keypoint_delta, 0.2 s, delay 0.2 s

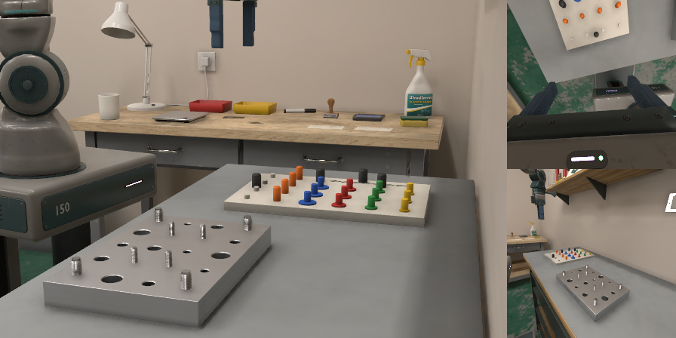R -37 30 1234, 0 100 0, -45 0 -89, 110. Camera 315, 0 22 98, 100 0 0

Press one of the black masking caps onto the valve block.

R502526495483500456530500541
